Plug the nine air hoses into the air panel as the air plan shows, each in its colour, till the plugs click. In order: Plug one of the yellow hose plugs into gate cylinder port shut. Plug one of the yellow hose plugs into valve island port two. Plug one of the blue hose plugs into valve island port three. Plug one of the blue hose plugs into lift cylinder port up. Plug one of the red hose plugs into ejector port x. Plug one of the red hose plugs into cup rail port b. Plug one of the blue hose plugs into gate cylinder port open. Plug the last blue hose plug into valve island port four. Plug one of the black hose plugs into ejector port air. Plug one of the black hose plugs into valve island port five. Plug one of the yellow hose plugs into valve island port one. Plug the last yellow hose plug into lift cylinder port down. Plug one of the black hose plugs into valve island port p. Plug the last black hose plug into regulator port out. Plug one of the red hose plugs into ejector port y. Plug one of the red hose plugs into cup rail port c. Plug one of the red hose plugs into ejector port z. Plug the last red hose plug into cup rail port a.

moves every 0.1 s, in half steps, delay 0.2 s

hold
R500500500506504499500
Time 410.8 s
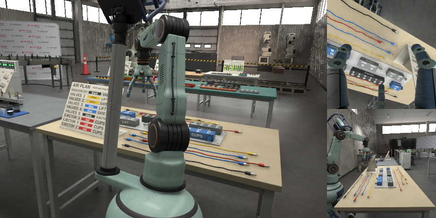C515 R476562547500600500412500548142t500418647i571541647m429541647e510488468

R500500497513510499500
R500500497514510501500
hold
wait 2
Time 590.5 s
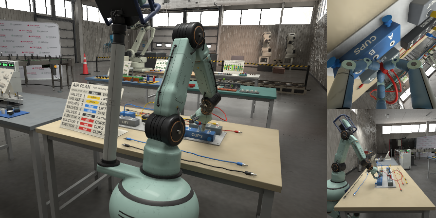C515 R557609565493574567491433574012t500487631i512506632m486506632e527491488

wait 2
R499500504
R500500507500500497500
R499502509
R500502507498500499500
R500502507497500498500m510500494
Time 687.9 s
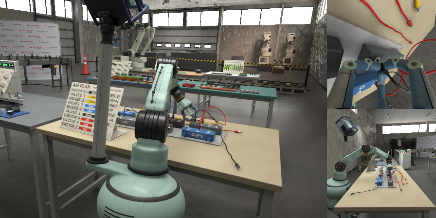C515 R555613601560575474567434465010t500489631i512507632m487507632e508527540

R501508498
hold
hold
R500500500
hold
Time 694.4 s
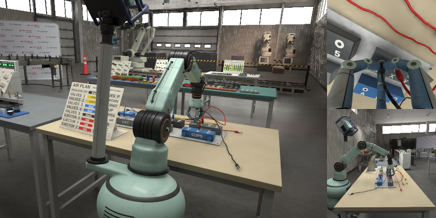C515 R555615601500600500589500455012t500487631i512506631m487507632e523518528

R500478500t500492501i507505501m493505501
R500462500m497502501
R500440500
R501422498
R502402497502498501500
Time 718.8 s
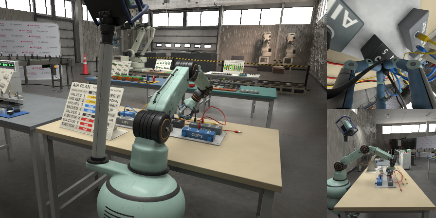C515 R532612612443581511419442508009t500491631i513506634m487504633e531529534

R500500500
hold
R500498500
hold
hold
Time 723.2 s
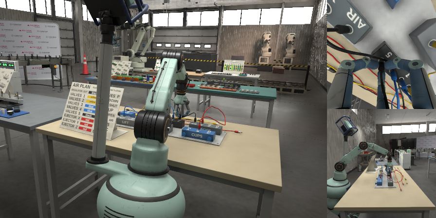C515 R532611612500600500401500512013t500486633i513507632m487507633e513518532

Rt500503498i496498498m505497497
Rt500509495i489493492m512493491
Rt500511493i487492489m516491488
hold
Rt500510493
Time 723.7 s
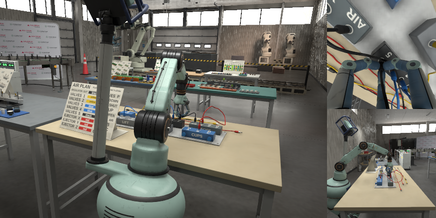C515 R532612612500600500401500512009t500488632i511506632m489506632e513518532

R500500500
R500504500
R500510500
R500514500t500511493i486492489m515491488
R500518500t500512492i484491487m517490486
R500520500t500513491i483490486m518489485
R500524500t500514490i482489485m519489484
R500526500t500514491
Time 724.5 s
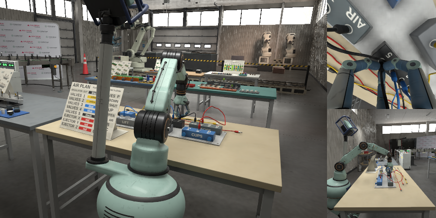C515 R532612612500600501401500512009t500488632i511506632m489507632e514519533

R500524500
R500522500
hold
hold
R500520500t500511492i484491487m517490486
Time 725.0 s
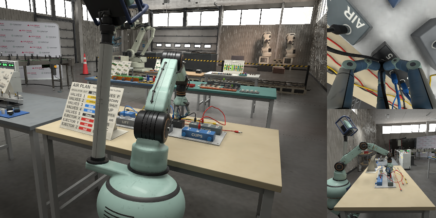C515 R532614612500600501401500512009t500488631i511507631m489507632e514519533

R500518500t500502497i494496494m506496494
R500516500t500492501i506503500m494503500
R500512500t500488502i510506502m490506502
R500506500t500487503i512507503m488507503
R498494499t500493501m492505502
R498476496t500498500i506503501m497502500
R499460494i502501501
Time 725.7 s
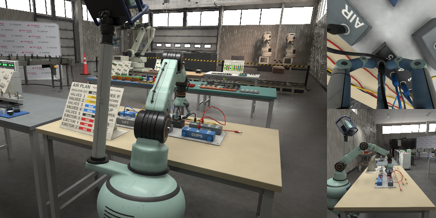C515 R532615612500600500401500512031t500475633i520511632m480512633e514519533

R499438492i499500500
R497420488i498499500
R495400484500504500500
R495396484498512499500
R497412488497536500500m501499500
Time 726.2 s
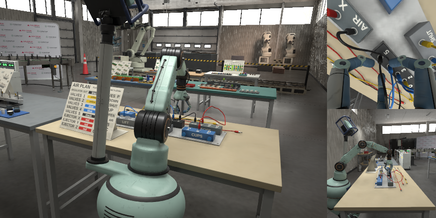C515 R531599609500600500401500512034t500475633i522513633m478513632e512512527

R499438492496558499500m501499500
R500454493494570501500
R499460494494572501500
R502462494497572500500
R502466494497570500500
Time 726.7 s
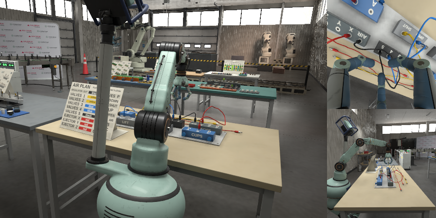C515 R531579606500600497417501555033t500475633i521512633m479512633e511509524

R500466493496570502500
R500468493496570502500
R503468492498570503500
R504470491498570503500
R504470491498572503500
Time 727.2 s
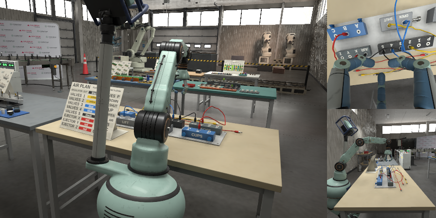C515 R531571604497600496463503593033t500475633i521512633m479512633e512508523

R506472492498572503500
R507472490499570504500
R508472489499570504500
R509472487499572504500
R509476487500572503500
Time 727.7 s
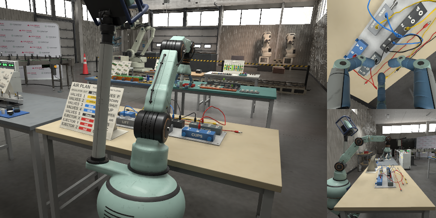C515 R532562602491600499535504593033t500475633i521512633m479512633e513505519

R511476485500572503500
R509476484502570504500
R512474484502572504500
R516476482503570502500
R517480480503570502500
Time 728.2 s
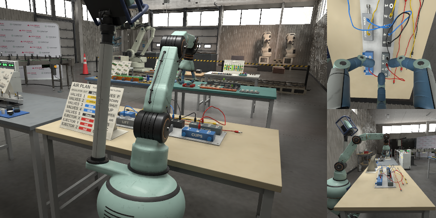C515 R535555599489599506583506556033t500475633i521512633m479512633e513501513

R517480480503572502500
R520482480503572502500
R521482478502572501500
R522484476503572500500
R523484475504570501500
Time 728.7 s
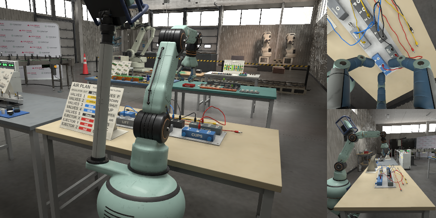C515 R540549593494599516599508485033t500475633i521512633m479512633e511494502

R526486472503570500500
R530490470503568500500
R528504471504556498500
R526518474501542498500
R516514485501524498500
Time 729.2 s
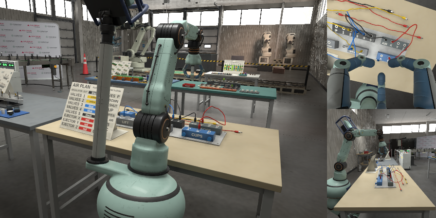C515 R548546586505598519569510429033t500475633i521512633m479512633e508490494

hold
R500500500
hold
hold
hold
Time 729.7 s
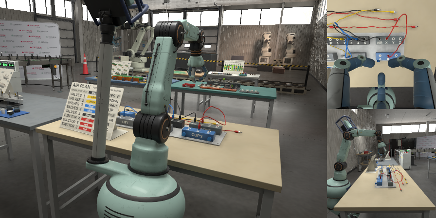C515 R550548583509598519558510419033t500475633i521512633m479512633e508490492

B499499500
B495495500
B489489500
B483483500
B478479501
B474475501
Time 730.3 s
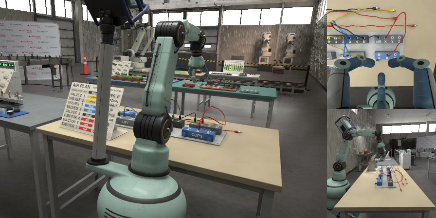C515 R552548578509598519558510419033t500475633i521512633m479512633e510490487

B470471501
B467467500
B465465500
B464464501
B464464501
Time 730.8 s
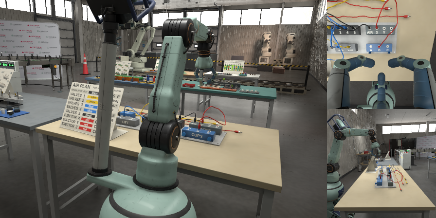C515 R560548555509598519558510419033t500475633i521512633m479512633e518490465

B464465501
B465466501
B468469501
B471472500
B476476500
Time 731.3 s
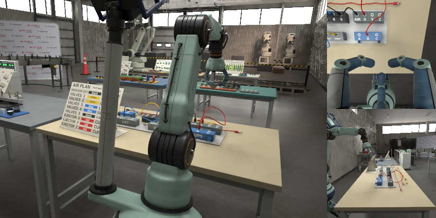C515 R569548530509598519559510420033t500475633i521512633m479512633e527490439

B480480500
B485485501
B490490500
hold
B499498500
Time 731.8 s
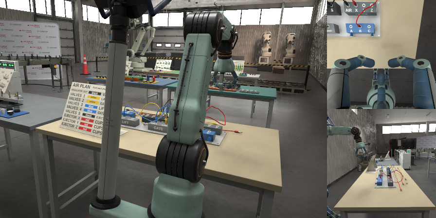C515 R574548517509598519559510420033t500475633i521512633m479512633e532490426

B499495500
B497490500
B495486500
B493482500
B492478500
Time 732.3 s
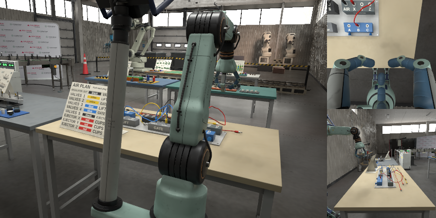C515 R577548514509598519559510420033t500475633i521512633m479512633e535490423

B492475500
R501500498 B491472500
B490469500
B489467500
B488466500
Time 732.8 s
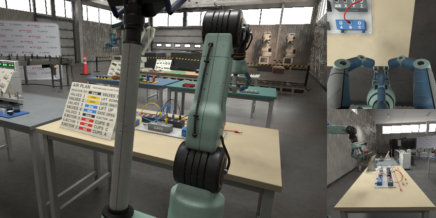C515 R587548504509598519559510420033t500475633i521512633m479512633e546490413

B488464500
B488463500
B487463499
B487463499
B488463500
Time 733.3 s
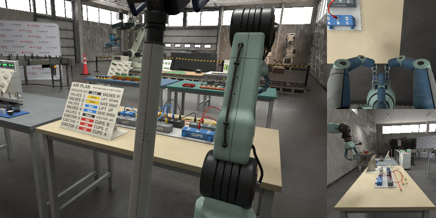C515 R603548490509598519558510420033t500475633i521512633m479512633e561490399

B488463500
B488465500
B489467500
B490469500
B490471500
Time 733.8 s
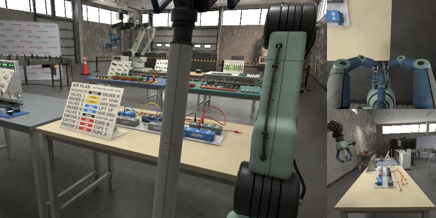C515 R618548475509598519558510419033t500475633i521512633m479512633e576490385

B491474500
B493479500
B494482500
B495485500
B497489500
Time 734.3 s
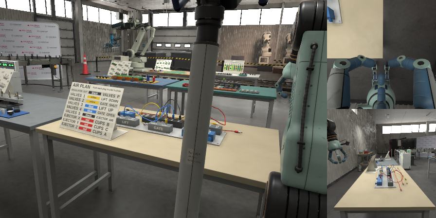C515 R628548466509598519558510419033t500475633i521512633m479512633e586490375

B498494500
hold
B500499501
B500497504
B500494507
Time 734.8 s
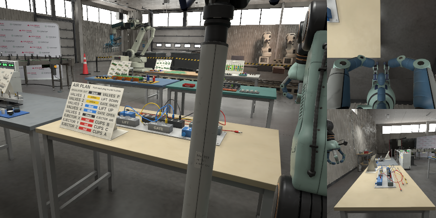C515 R630548464509598519559510420033t500475633i521512633m479512633e589490373

B500492511
B500490514
B500488516
B500486518
B500484522
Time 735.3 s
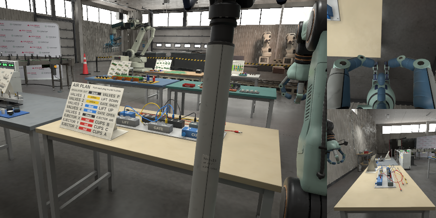C515 R630548464508598519562510422033t500475633i521512633m479512633e592490372

B501482525
B501480527
B500478529
B500476532
B501475534
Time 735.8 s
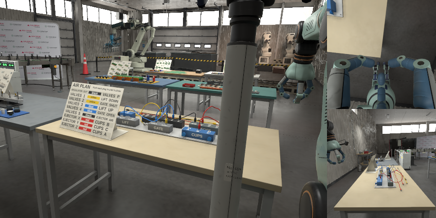C515 R628548465506598520569510428033t500475633i521512633m479512633e599490369

B501473537
B501472539
B501470541
B501469542
B502467544
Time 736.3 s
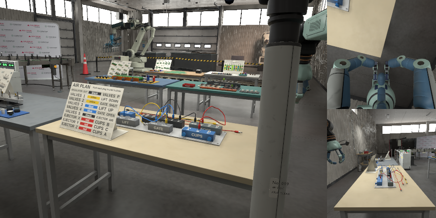C515 R625548465503598521579510439033t500475633i521512633m479512633e611490366

B502466546
B502465548
B501464549
B501463550
B502462551
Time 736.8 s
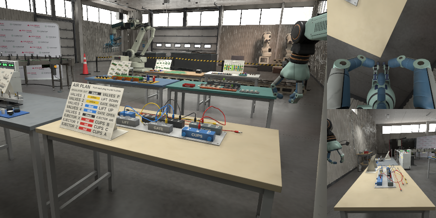C515 R622548466500598521588510454033t500475633i521512633m479512633e625490366

B502462553
B502461554
B502460555
B502460553
B502460554
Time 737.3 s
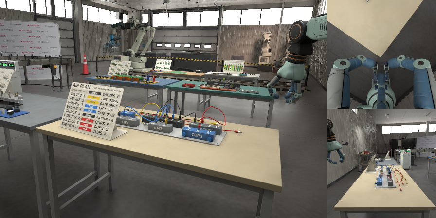C515 R618548465496598521596510473033t500475633i521512633m479512633e641490368

B502460556
B502461554
B502460553
B502460554
B502460555
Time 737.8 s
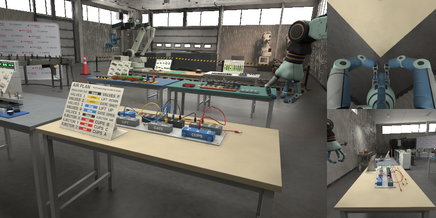C515 R615548464491598519599510493033t500475633i521512633m479512633e657490374

B502462552
B502462552
B502462552
B501463550
B501464549
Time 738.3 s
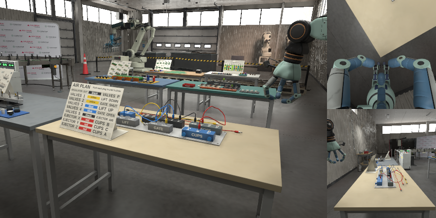C515 R611548462488598517599510513033t500475633i521512633m479512633e671490382

B502465548
B502467545
B501468543
B501469542
B501471540
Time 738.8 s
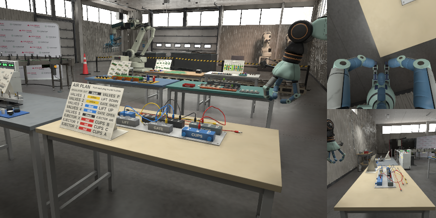C515 R608548460485598514595510531033t500475633i521512633m479512633e682490392

B501471539
B501473536
B501475535
B501477532
B500479529
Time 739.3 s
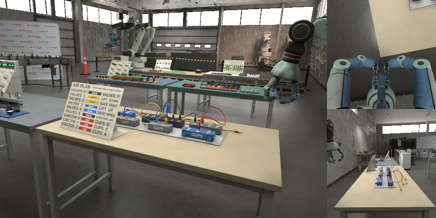C515 R607548458483598512589510544033t500475633i521512633m479512633e689490401

B500481526
B500483524
B500484521
B500486518
B501488516
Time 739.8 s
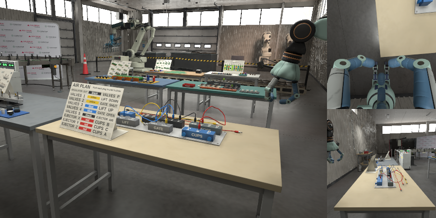C515 R606548456482598510584510553033t500475633i521512633m479512633e693490408

B501490513
B500492510
B500495507
B500498504
hold
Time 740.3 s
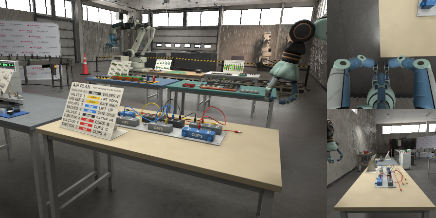C515 R605548456481598509582510557033t500475633i521512633m479512633e695490412

B500498500
B500496500
B500495500
B500493500
B500491500
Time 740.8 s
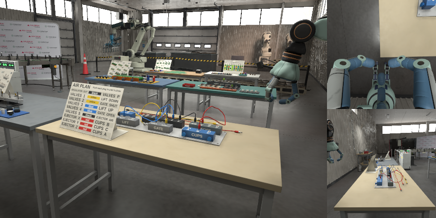C515 R606548457481598509582510557033t500475633i521512633m479512633e696490413

B500489500
B500487500
B500485500
B500484500
B500482500
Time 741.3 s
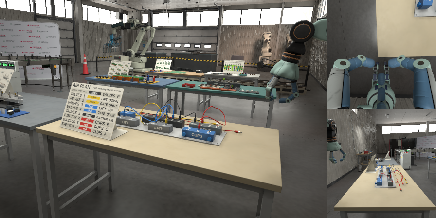C515 R608548462481598509582510557033t500475633i521512633m479512633e698490418

B500480500
B500479500
B500478500
B500476500
B500474499
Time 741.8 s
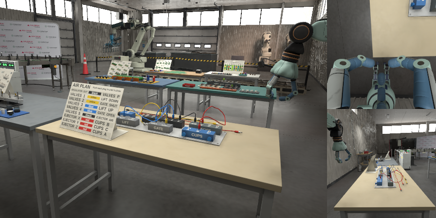C515 R613548472481598509582510557033t500475633i521512633m479512633e703490428

B500472499
B500471500
B500470500
B500468500
B500467500
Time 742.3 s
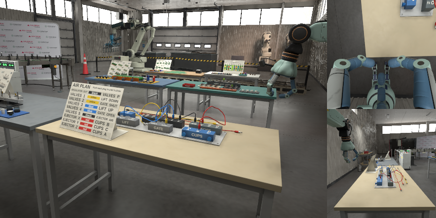C515 R620548486481598510582510557033t500475633i521512633m479512633e710490442

B500466500
B500465499
B500464499
B500463499
B500463500
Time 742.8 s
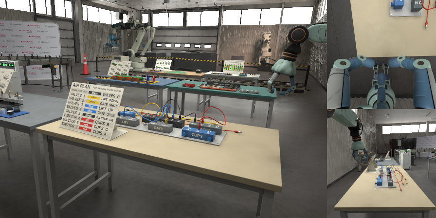C515 R628548503481598510582510556033t500475633i521512633m479512633e718490459

B500462500
B500461500
B500461499
B500461499
B500460500
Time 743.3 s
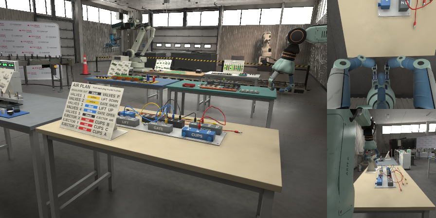C515 R638548523481598509582510556033t500475633i521512633m479512633e727490478

B500459500
B500459500
B500459499
B500459499
B500460500
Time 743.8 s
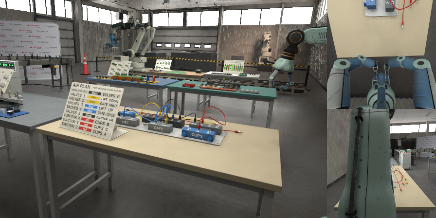C515 R647548543481598510582510556033t500475633i521512633m479512633e737490498

B500459500
B500460499
B500461499
B500461500
B500461500
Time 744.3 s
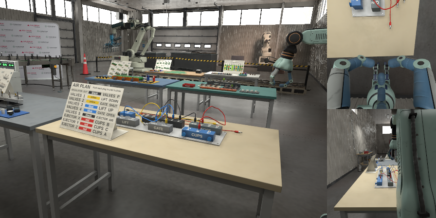C515 R657548563481598510582510556033t500475633i521512633m479512633e747490518

B500463500
B500463500
B500464499
B500465499
B500466500
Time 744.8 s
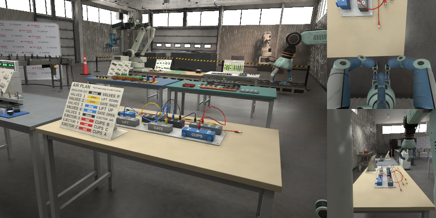C515 R666548581481598510582510556033t500475633i521512633m479512633e756490537

B500467500
B500468500
B500469499
B500471499
B500472500
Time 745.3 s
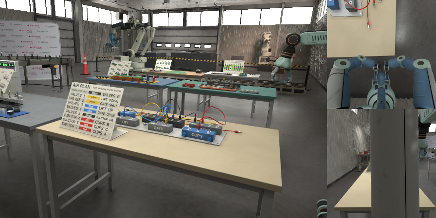C515 R674548598481598510582510556033t500475633i521512633m479512633e764490553

B500474500
B500474500
B500476500
B500478500
B499480500
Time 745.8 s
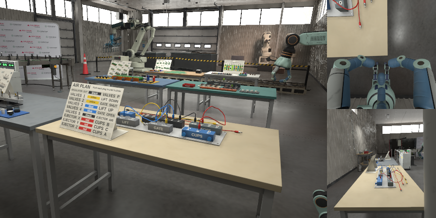C515 R681548611481598510582510556033t500475633i521512633m479512633e770490566

B499482500
B500484499
B501485499
B500486500
B500488500
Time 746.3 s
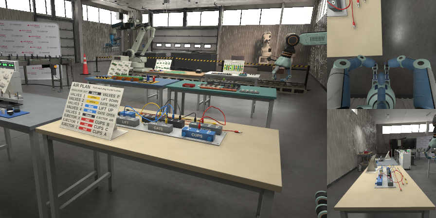C515 R685548619481598510582510556033t500475633i521512633m479512633e775490574

B500490500
B500493500
B500495500
B500496500
hold
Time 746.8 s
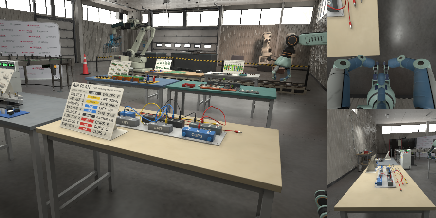C515 R688548624481598510582510556033t500475633i521512633m479512633e777490579

B500499501
B500498503
B500496506
B500493509
B500491512
